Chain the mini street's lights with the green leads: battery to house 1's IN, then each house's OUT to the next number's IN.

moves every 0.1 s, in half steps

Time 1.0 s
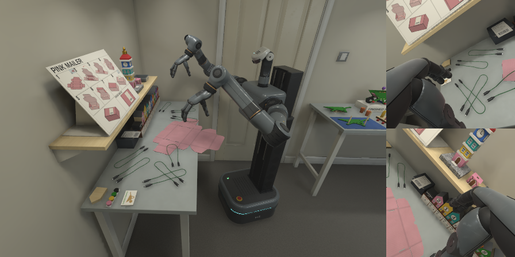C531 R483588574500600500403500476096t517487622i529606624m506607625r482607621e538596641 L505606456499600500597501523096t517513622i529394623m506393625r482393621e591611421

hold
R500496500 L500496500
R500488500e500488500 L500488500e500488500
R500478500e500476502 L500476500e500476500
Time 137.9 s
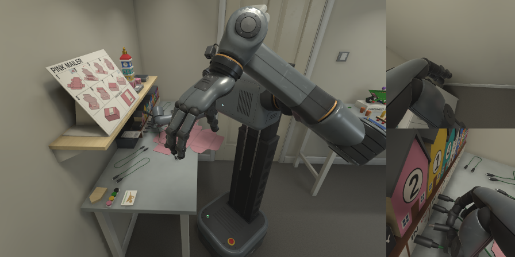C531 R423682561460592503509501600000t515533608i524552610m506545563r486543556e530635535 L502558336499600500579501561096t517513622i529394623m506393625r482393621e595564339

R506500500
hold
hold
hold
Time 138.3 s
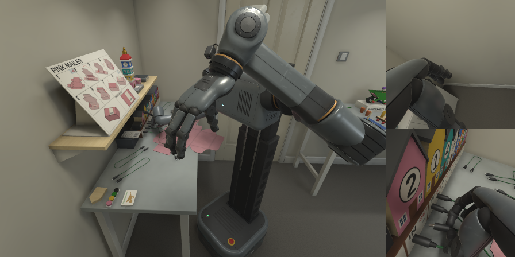C531 R424682561460592503509501600000t515533608i524552610m506545563r486543556e531635535 L502558336499600500579501561096t517513622i529394623m506393625r482393621e595564339

R500500500496504500500e494498504
R498502499491510501500
R496504500488516502500
R493504501487518501500
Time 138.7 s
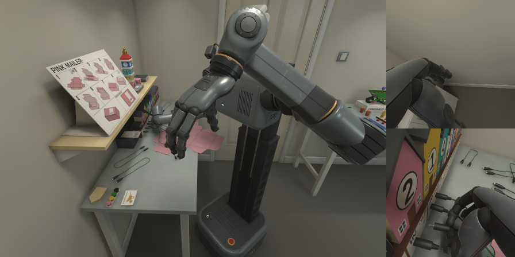C531 R423682561460591500518508598000t515533608i524552610m506545563r486543556e529636534 L502558336499600500580501561096t517513622i529394623m506393625r482393621e595564339

R491502501488512502500
R491502501493506501500
R490502503
R488500502500502500500
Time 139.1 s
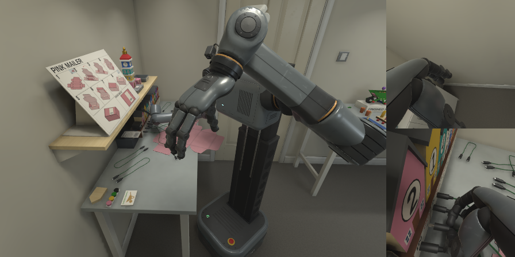C531 R421683562459591498522513597000t515533608i524552610m506545563r486543556e526636532 L502558336499600500580501561096t517513622i529394623m506393625r482393621e595564339

R489500500
hold
R496500500t503508497i499493496
Rt503510496i499492495
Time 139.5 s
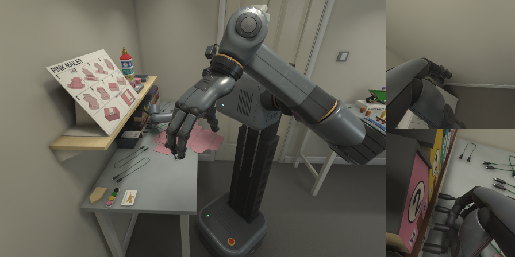C531 R420682562459591498523512597000t515533608i524552610m506545563r486543556e525636532 L502558336499600500580501561096t517513622i529394623m506393625r482393621e595564339

Rt503511495i499491494
R496502500t504512495i499490494
Rt504513494i499489493
R496500500t504515492i499487491r500500501
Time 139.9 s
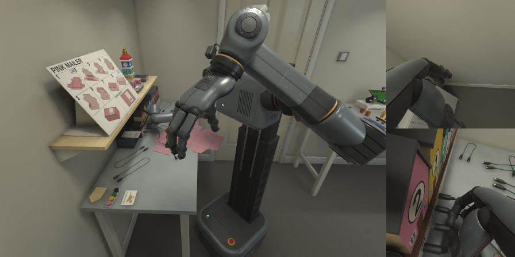C531 R420682562459591498523512597000t515533608i524552610m506545563r486543556e524636532 L503558336499600500580501561096t517513622i529394623m506393625r482393621e595564339

R493498495t506520489i499483487
R490494492
R489492489501498503500t506520489i499482487
R487492489500498504500
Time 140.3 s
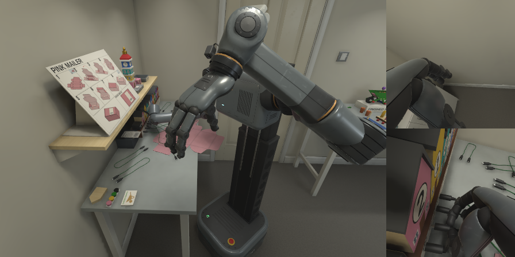C531 R420682561459591498523512597000t514535608i524552610m506545563r486543557e524636532 L502558337499600500580501561096t517513622i529394623m506393625r482393621e595564339

R487496489
R485496490 L501502496
hold
Rt507520489i499481485
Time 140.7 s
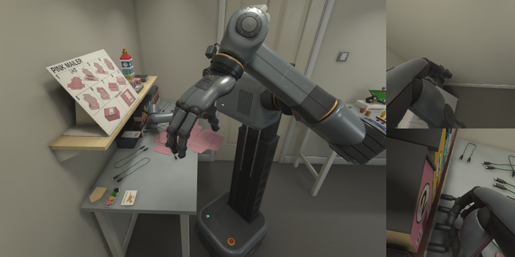C531 R419682561458591499523512596000t514535608i524553610m506545563r486543557e523636531 L503558337499600500580501560096t517513622i529394623m506393625r482393621e595564339

R489496489
hold
R490496492t506518490i498481486
R495498496t506516491i499482487
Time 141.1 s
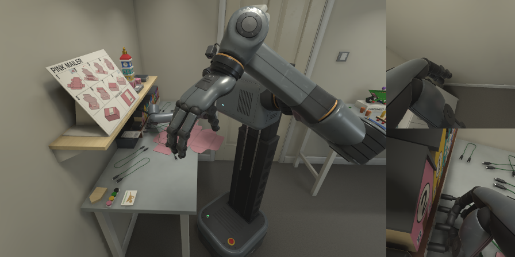C531 R419682561458591498523512596000t514536608i524553611m506545563r486543557e523636531 L503558337499600500580501561096t517513622i529394623m506393625r482393621e595564339

R500500500i499483488
R500500500t505511494i499488491m500500502r500499502
R501498498t504504497i500498496m500500506r500499505 L496500499
R501498498t504498499i501506498m500498509r500497507
